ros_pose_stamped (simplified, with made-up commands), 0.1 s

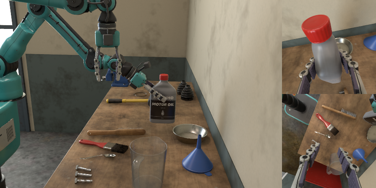R 603 -85 327, 0 0 -100, 96 26 0, 56. L 804 139 183, 80 4 -59, 5 -100 0, 55. Camera 800 -1033 561, -8 95 -30, 100 8 1
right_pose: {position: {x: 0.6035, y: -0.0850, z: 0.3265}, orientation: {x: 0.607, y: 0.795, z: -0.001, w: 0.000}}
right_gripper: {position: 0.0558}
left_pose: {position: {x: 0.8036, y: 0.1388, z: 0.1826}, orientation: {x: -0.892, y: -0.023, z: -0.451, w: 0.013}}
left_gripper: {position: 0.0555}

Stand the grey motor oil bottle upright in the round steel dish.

right_pose: {position: {x: 0.6033, y: -0.0850, z: 0.3266}, orientation: {x: 0.607, y: 0.795, z: -0.002, w: 0.000}}
left_pose: {position: {x: 0.8650, y: 0.1122, z: 0.1855}, orientation: {x: -0.890, y: -0.022, z: -0.455, w: 0.012}}
left_gripper: {position: 0.0481}
